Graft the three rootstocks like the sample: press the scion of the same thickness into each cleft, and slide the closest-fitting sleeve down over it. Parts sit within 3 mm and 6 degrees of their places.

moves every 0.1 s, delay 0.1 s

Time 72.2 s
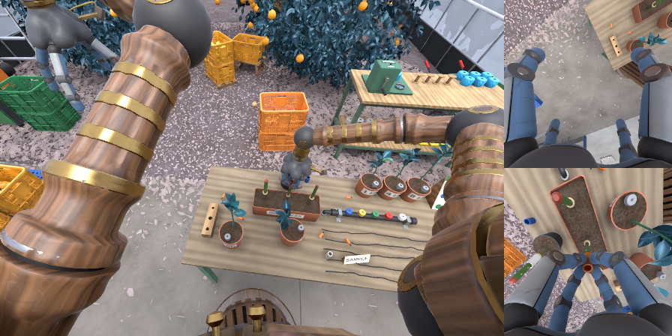C553 R545697381499600499404499472015t500482679i517500679m500517679r482500679e627577337 L382578389500600500599500513195t500610679i610500679m500390679r390500679e469527335

R499529499
R499528499
R499522498
R499516497e493510503
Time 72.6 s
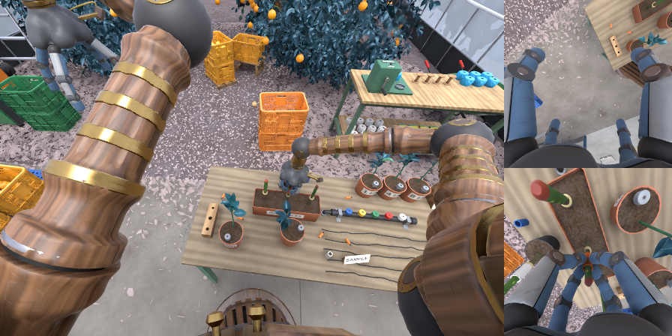C553 R545710381499600499404499472015t500482679i517500679m500517679r482500679e625587337 L382578389500600500599500513195t500610679i610500679m500390679r390500679e469527335

R499512499
R499510499
R499505498
R500501498
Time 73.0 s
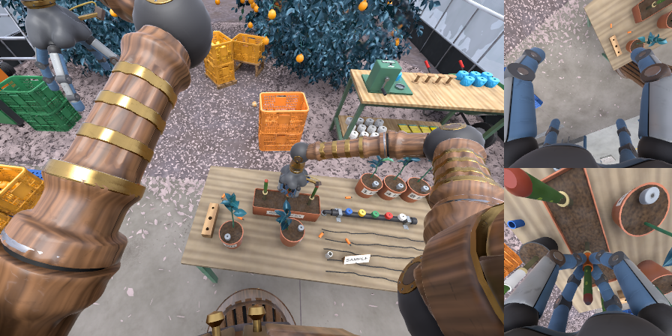C553 R545715381499600499404499472015t500483678i517500679m500517679r482500679e623591337 L382577389500600500599500513195t500610679i610500679m500390679r390500679e469527335

hold
hold
R500500499t500503499i495500497m500495498r505501498
R500497499t500501499i498500499m500498499r502500499
R499488499t500499500i501500500m500501500r499500500
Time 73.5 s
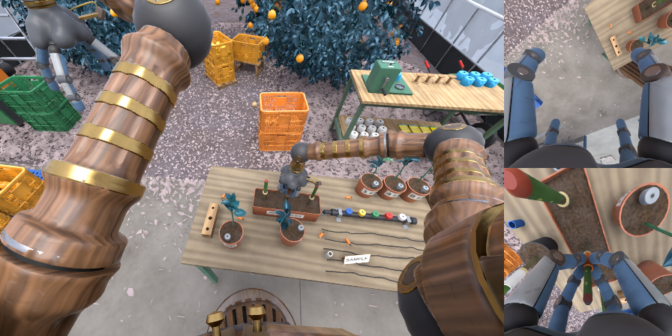C553 R545715381499600499404499472015t500482679i517500679m500517679r482500679e623591337 L382578389500600500599500513195t500610679i610500679m500390679r390500679e469527335

R499477499t500499500i501500500m500501500r499500500
R499463498t500498500i502500500m500502500r498500500e503477503
R499454498t500498500i502500500m500502500r498500500
R501453497t500495500i507500500m500506500r495500500
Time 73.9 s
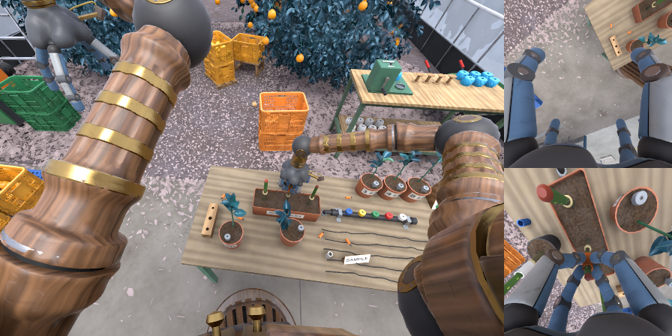C553 R545700381499600500404499472020t500480679i519500679m500520679r480500679e627581336 L382577389500600500599500513195t500610679i610500679m500390679r390500679e469527335

R504458494500499500500t500489500i511500500m500511500r490500500
R514471484500498500500t500490500i511500500m500511500r489500500e515478489
R524486473499497500500r492500500
R528504464499497500500i504500500
